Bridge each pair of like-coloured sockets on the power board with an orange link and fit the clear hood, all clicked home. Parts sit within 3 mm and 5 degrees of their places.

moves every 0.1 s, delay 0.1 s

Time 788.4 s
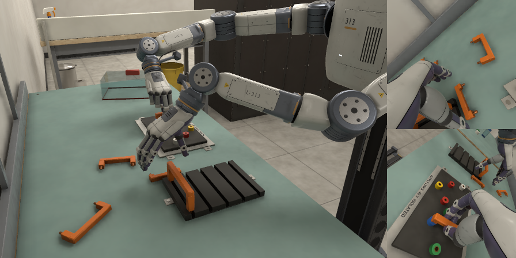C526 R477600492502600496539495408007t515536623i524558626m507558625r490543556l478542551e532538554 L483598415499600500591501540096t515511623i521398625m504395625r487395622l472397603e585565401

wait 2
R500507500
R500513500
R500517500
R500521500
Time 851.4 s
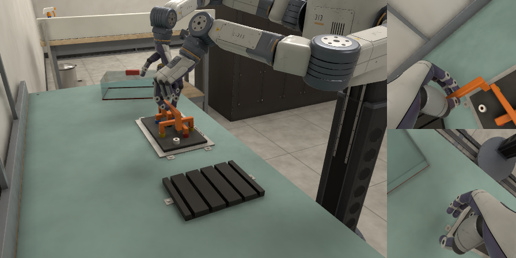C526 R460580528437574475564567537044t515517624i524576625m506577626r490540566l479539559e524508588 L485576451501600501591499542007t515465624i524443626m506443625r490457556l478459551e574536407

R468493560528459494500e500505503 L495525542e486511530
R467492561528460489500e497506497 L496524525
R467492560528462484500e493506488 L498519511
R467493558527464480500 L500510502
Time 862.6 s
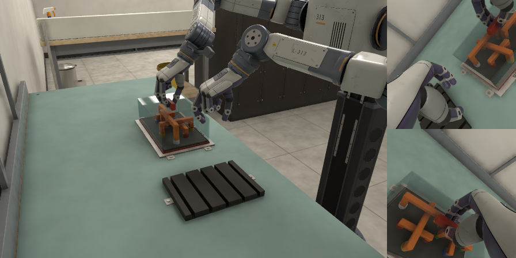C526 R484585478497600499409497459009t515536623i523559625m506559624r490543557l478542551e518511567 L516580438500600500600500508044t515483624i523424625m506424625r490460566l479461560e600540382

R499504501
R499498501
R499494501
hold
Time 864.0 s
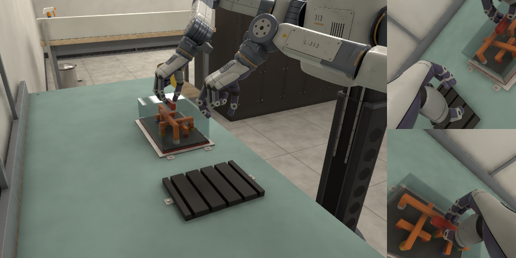C526 R483581478499600500409499459016t515531624i522563625m506563625r490543556l478542551e518509568 L519573431500600500600500508044t515483624i523424625m506424625r490460566l479461560e606537378

R513461506t500477501i500522500m500522500r500498506l501498506
R521457510i500512500r500499503l500499503
R526458512r500500502l500500503e512476516
R523467510r500500502l500500502
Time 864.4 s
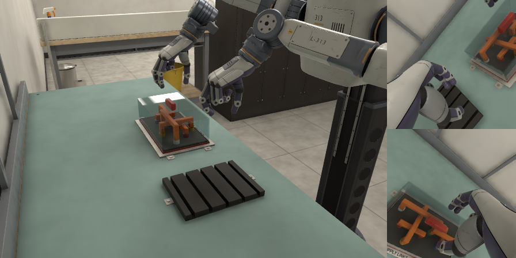C526 R488567480499600500409499459068t515505625i523589626m506588625r490541562l479539556e521502572 L521571429500600500600500508044t515483624i523424625m506424625r490460566l479461560e608536377

R516478506l501499502
R508490503r500500502l501500501
Rr500500502l500500501
Rr500500502l500500501
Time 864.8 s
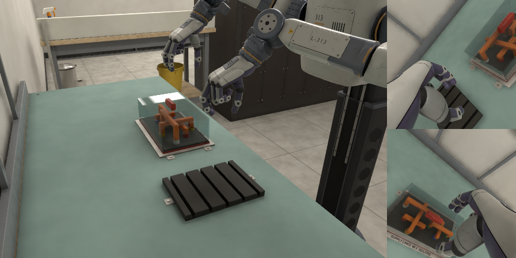C526 R495557483499600500409499459070t515504625i523589626m506589625r490540564l479539559e524496576 L521571429500600500600500508044t515483624i523424625m506424625r490460566l479461560e608536377

hold
hold
hold
hold
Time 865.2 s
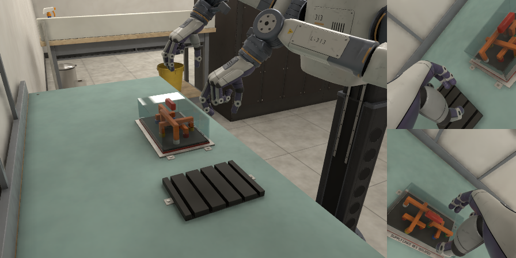C526 R495557484499600500409499459070t515504625i523589626m506589625r490540566l479539560e524496577 L521571429500600500600500508044t515483624i523424625m506424625r490460566l479461560e608536377

R499501500
hold
hold
hold
hold
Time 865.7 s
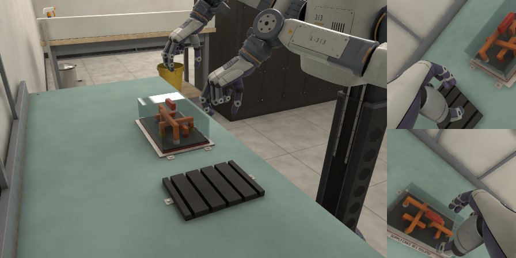C526 R495557484499600500409499459070t515504625i523589626m506589625r490540566l479539560e524496576 L521571429500600500600500508044t515483624i523424625m506424625r490460566l479461560e608536377

hold
hold
hold
hold
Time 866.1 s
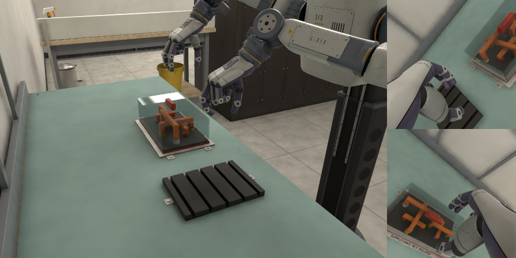C526 R495557484499600500409499459070t515504625i523589626m506589625r490540566l479539560e524496576 L521571429500600500600500508044t515483624i523424625m506424625r490460566l479461560e608536377

done
